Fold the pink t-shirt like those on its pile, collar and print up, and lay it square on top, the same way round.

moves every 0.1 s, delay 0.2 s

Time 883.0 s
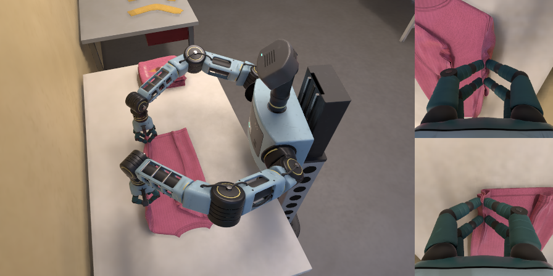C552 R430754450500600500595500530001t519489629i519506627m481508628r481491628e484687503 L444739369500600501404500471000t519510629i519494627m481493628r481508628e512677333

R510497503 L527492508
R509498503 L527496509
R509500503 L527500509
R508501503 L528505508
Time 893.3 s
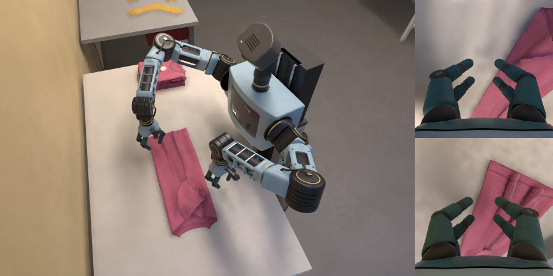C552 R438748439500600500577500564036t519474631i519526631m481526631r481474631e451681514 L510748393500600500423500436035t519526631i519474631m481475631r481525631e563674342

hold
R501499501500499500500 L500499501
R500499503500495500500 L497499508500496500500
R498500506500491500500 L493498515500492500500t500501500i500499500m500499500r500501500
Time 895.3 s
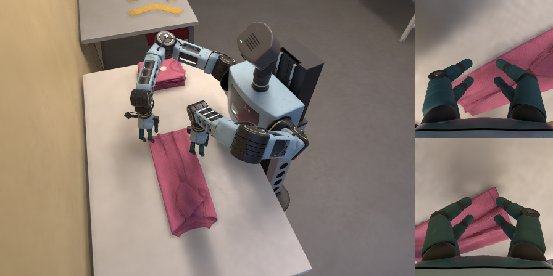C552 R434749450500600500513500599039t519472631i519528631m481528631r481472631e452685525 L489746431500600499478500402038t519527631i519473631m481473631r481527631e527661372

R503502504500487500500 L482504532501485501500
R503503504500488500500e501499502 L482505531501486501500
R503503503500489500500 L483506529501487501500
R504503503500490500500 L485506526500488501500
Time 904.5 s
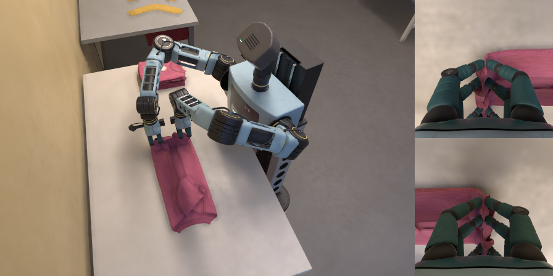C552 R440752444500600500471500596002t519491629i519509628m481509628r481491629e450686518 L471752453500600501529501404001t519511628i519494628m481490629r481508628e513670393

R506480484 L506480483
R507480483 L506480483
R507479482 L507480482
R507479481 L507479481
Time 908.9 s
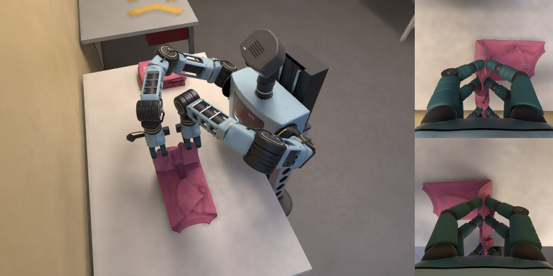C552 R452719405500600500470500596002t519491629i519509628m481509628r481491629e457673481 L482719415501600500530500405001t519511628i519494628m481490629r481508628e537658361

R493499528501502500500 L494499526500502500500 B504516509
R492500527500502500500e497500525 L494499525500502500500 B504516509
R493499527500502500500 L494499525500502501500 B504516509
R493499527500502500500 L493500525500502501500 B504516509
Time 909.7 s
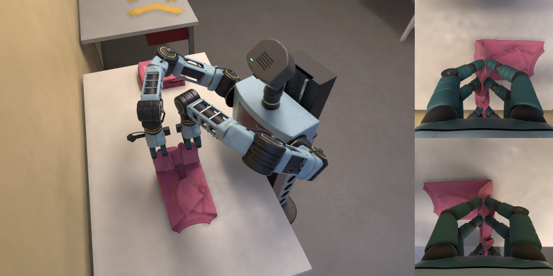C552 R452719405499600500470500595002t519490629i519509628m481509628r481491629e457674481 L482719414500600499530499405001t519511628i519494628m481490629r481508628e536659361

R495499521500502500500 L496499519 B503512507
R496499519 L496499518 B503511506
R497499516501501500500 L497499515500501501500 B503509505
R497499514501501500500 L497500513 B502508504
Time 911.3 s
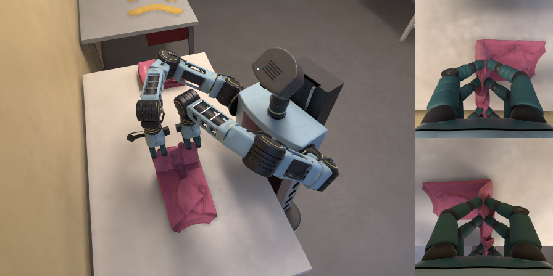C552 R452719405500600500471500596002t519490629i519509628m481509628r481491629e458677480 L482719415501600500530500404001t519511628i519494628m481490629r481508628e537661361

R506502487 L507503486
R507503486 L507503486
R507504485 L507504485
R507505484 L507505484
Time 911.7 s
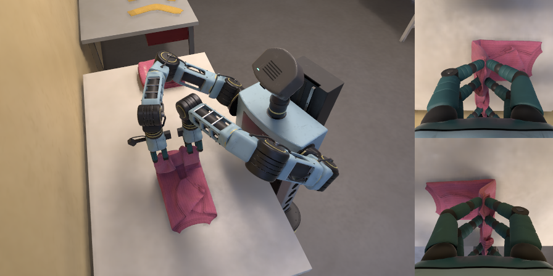C552 R454720401500600500470500596002t519490629i519509628m481509628r481491629e458677477 L484720410500600501530500404001t519511628i519494628m481490629r481508628e538660357

R507506483 L507506483500501501500
R507507482 L507507482
R508508482 L508508481
R508509482 L508508481
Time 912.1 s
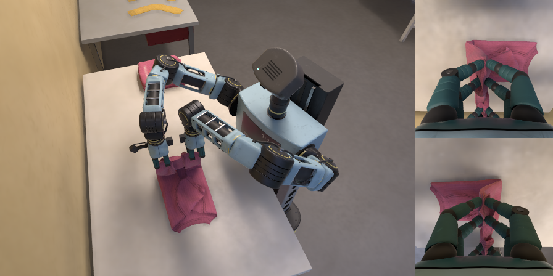C552 R456722395500600500471500596002t519490629i519509628m481509628r481491629e457676471 L486722405500600501529501404001t519511628i519494628m481490629r481508628e540660352

R508510481 L508510480
R508511480 L508511480
R508513479 L508514479
R508516478 L508516478
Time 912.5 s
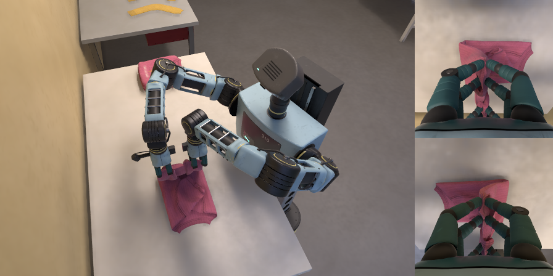C552 R458726389500600500470500596002t519490629i519509628m481509628r481491629e457677465 L488726398499600501529501404001t519511628i519494628m481490629r481508628e543660346

R508518478 L508518478
R508520478 L508519478
R508521479e503504479 L508521479
R507521480e503505479 L507521479
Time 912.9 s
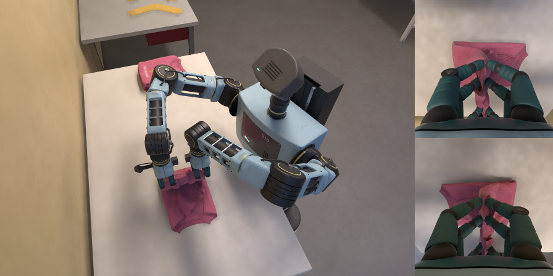C552 R460732381500600501470499596002t519490629i519509628m481509628r481491629e457678458 L491732390499600501529501404001t519511628i519494628m481490629r481508628e546662340

R507520480 L507521480
R507520482 L507520482
R506519483499501500500 L506519483
R506519484 L506518484
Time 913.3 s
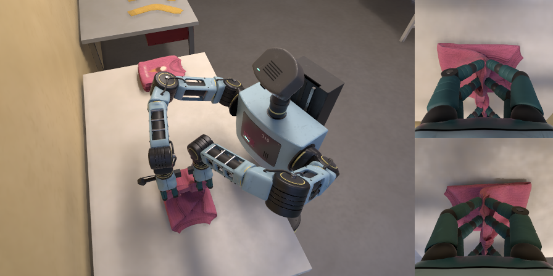C552 R462739373500600501471499596002t519490629i519509628m481509628r481491629e458680450 L493739383500600501529501404001t519511628i519494628m481490629r481508628e548664334

R506517485 L506517485
R506517486 L506517486
R505516487 L505517487
R505517488 L505516488
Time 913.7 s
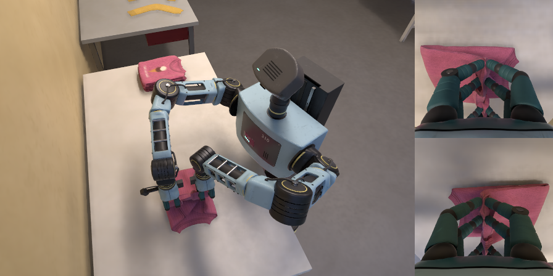C552 R464746368500600500471500596002t519490629i519509628m481509628r481491629e459683444 L495746377500600501529501404001t519511628i519494628m481490629r481508628e550667330

R504515490 L504515489
R504514491 L504514490
R503513491 L504513491
R503512492 L503512493
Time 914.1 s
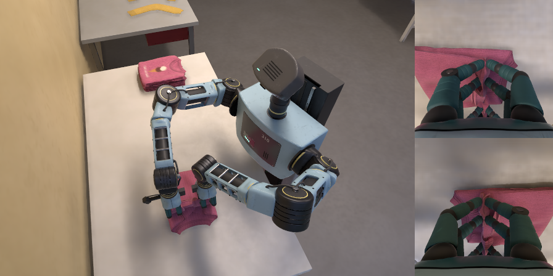C552 R466752363500600500471500596002t519490629i519508628m481509628r481491629e461686440 L496752373500600501529501404001t519511628i519494628m481490629r481508628e551669327

R502508495 L502508495
hold
hold
L501500501
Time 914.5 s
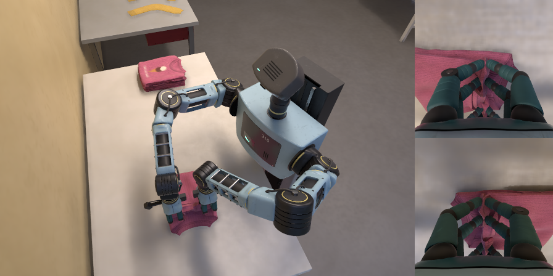C552 R466756361500600500471500596002t519490629i519508628m481509628r481491629e462689436 L497756370500600501529501404001t519511628i519494628m481490629r481508628e552671326

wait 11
Rt499519490i500472482m500472482r500528482 Li500528481m500531480r500472482
R501500500t499518491i500474484m500474484r500527484 L501500500t500483491i500526482m500530481r500473483
Rt500513494i500481490m500480490r500520490 L501500499t500487495i500519489m500523488r500480489
R501500499t500501500i500497499m500497499r500504499 L501500498499500500500t500499500i500502499m500506498r500497499
R501500498t500492502i500508503m500508502r500492502 L502500498t500506502i500489502m500493501r500508502
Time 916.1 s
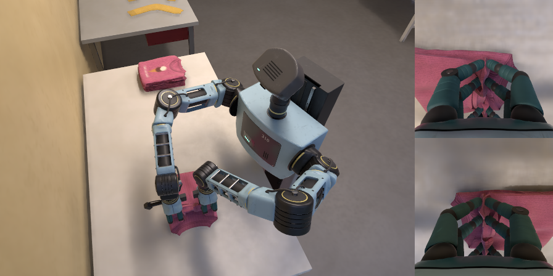C552 R466756361500600500471500596002t519490629i519509628m481509628r481491629e462689436 L497756370500600501529501404001t519511628i519494628m481490629r481508628e552671325

R502500498t500489502i500512503m500512502r500489502 L502500498t500510502i500485502m500489501r500513502
R502500497t499488501i500514502m500514502r500487501 L502500498t500511502i500484502m500487501r500514502
R502500497t500494501i500509501m500509502r500492501 L502500497i500490501m500490501r500509501
R502500497t500497500i500505500m500505500r500495500 L502500497m500495501
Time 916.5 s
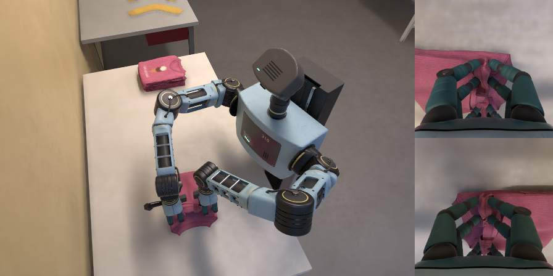C552 R467756360500600500471500596018t519482631i519516631m481516630r481483631e462689436 L497756369500600500529500404018t519518630i519484630m481483630r481517630e552671325

R502500497t500497500i500503500m500504500r500497500 L502501496t500503500i500497500m500497500r500503500
R502500496t500498500m500503500 L502500496
R502500496t500498500i500502500m500503500r500497500 L502500496t500502500i500498500m500498500r500502500
R502500496r500498500 L502500496
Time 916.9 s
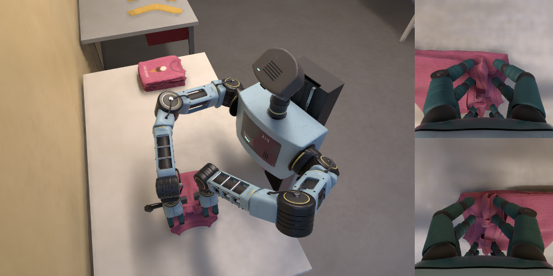C552 R467756358500600500471500596031t519476631i519524631m481523631r481477631e463690434 L497756368500600500529500404031t519524631i519476631m481476631r481524631e553671325

R502500496t500498500i500502500m500502500r500498500 L502500495t500502500i500498500r500502500
R502500495 L502500494t500501500m500499500
R503500493r500499500 L503500493t500501500m500499500
R504500492i500501500m500501500 L503500492i500499500m500499500r500501500
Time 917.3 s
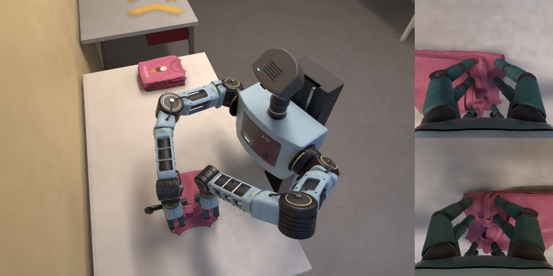C552 R467756357500600500471500596035t519474631i519526631m481526631r481474631e464690433 L498756366500600500529500404035t519526631i519474631m481474631r481526631e554671324

R504500491t500499500i500501500m500501500r500499500 L504500491t500501500i500499500m500499500r500501500
R504500490m500501500 L504500490m500499500
R504500490t500499500i500501500m500501500r500499500 L504500489t500501500i500499500m500499500r500501500
R504500489 L504500489
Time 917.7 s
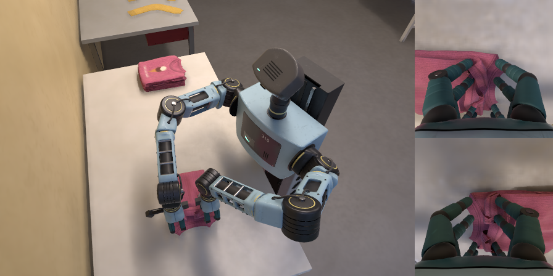C552 R468756354500600500471500596037t519473631i519527631m481527631r481474631e465691430 L499756363500600500529500404037t519526631i519473631m481474631r481527631e556671322

R504499489 L504500489
R504499489 L504499489
R504500490m500501500r500499500 L504499490t500501500i500499500m500499500r500501500
R504500491 L504500491
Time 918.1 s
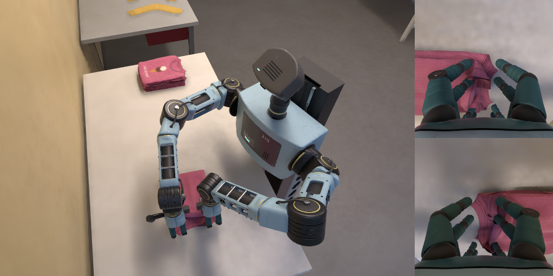C552 R470756349500600500471500596039t519473631i519528631m481527631r481473631e468692426 L500757358500600500529500404038t519527631i519473631m481473631r481527631e559672320

R504500491 L504500492
R503497492 L503497492
R503494494 L502494493
R502489495 L502489494
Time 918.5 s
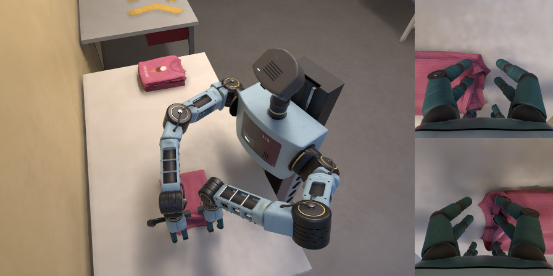C552 R471757346500600500471500596039t519473631i519528631m481528631r481472631e471693422 L501757355500600500529500404040t519528631i519472631m481472631r481528631e562672318

R502484496 L502484495
R502480496 L502480496
R502479496 L502479497
R502484498 L501484498
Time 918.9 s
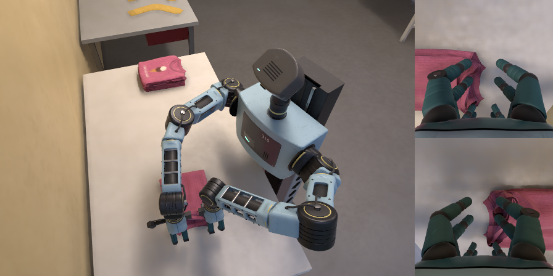C552 R471753343500600500471500596039t519473631i519528631m481528631r481472631e473692420 L502753353500600500529500404040t519528631i519472631m481472631r481528631e565672317

hold
hold
hold
hold
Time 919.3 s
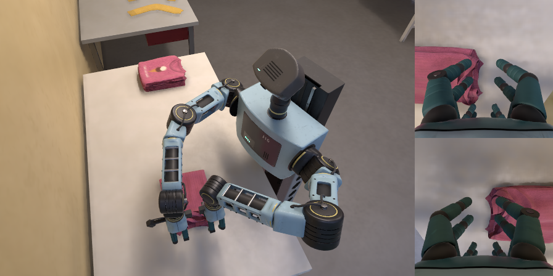C552 R472748342500600500471500596039t519473631i519528631m481528631r481472631e475690419 L502748351499600500529500404040t519528631i519472631m481472631r481528631e567670317

hold
R498498508m500499500 L499498508t500499500i500501500m500501500r500499500
R496496516t500501500i500499500r500501500 L497497515499500499500
R495495523499500500500 L495496522t500496499i500506499m500507499r500494499
R494495527 L494495526t500499500i500501500m500501500r500499500
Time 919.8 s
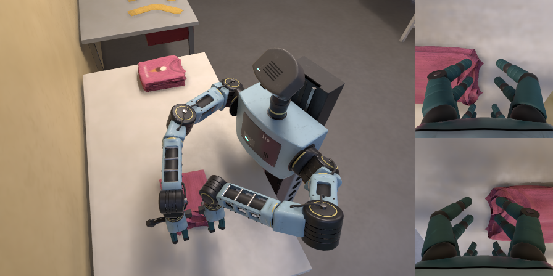C552 R472748343500600500471500596039t519473631i519528631m481528631r481472631e475690420 L502748352500600500529500404040t519528631i519472631m481472631r481528631e567670317

R494495528t500504499i500493499m500494499r500506499 L494495528499501500500t500496499i500505499m500505499r500495499
R493496530499501499500t500502500i500498500m500498500r500502500 L494496529t500500501i500500501m500501500r500500501
R493497532t500504499i500495499m500495499r500505499 L493497531499501500500t500497499i500505499m500506499r500495499
R492497534499501499500t500500501i500499500m500500501r500501500e483492533 L492498533499501499500t500500501i500500501m500500501r500500501e478494520
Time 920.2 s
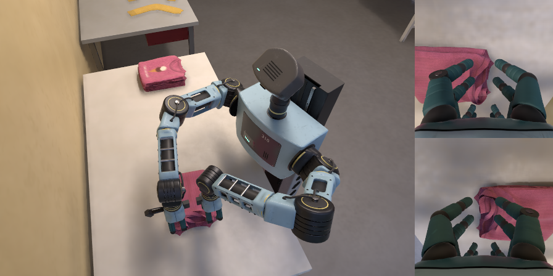C552 R470746351500600499471501596035t519474631i519526631m481526631r481474631e468687428 L500746360501600498529498404034t519525631i519475631m481475631r481525631e561668321

R491498535i500501500r500500501 L492498534r500501500
R491498537499501499500t500501500i500499500m500499500r500501500 L491498535t500500501i500500501m500499500r500500501
R491499537t500500499i500501500m500499500r500499500 L492499536499501500500i500499500m500499500r500501500
R491500537t500501500r500501500 L491500536i500500499
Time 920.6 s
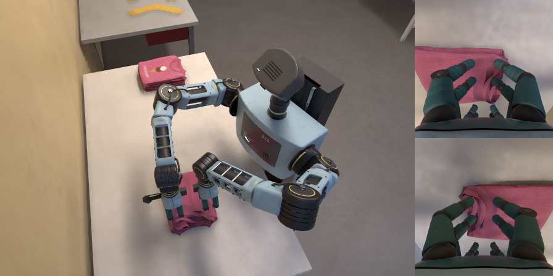C552 R467745362500600497472503596031t519476631i519523631m481524631r481477631e461684440 L497746371502600497527497404031t519524631i519477631m481477631r481523631e554666328

R491502537500501499500r500500501 L492502536499501500500i500500499
R491503537i500499500m500499500r500501500 L492504536499501500500t500499499i500501500r500499500
R492505536500501500500i500499500 L492505535r500499500
R492506535499500500500 L492506534499501500500
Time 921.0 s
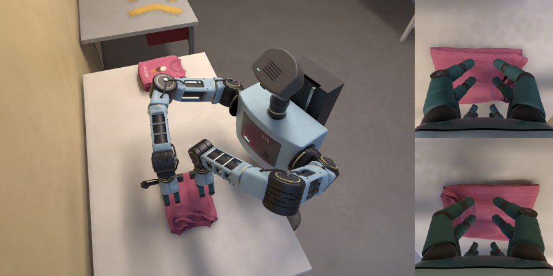C552 R464745373501600496473504596030t519477631i519523631m481523631r481477631e457684453 L494745382502600496527495404031t519524632i519476631m481477631r481524631e545665336

R493507533 L492507532
R493507532500501499500 L493507530i500501500m500501500r500499500
R493507529500501499500 L494508528i500501500
R494508527 L495508526500501500500i500500501
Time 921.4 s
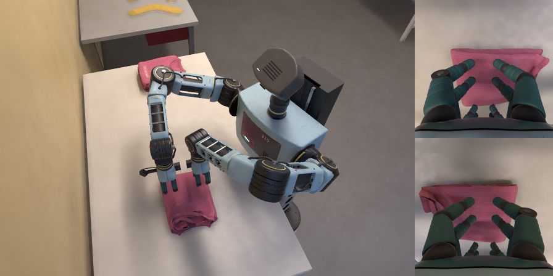C552 R460748387501600494474506596029t519477631i519523631m481522631r481478631e454685467 L491748395503600494526493404029t519523631i519477631m481477631r481523631e538666346

R495508524 L495507524i500499500
R496507521e502501520 L495506521
R498504514e502499513 L497504514500500501500
Re501499506
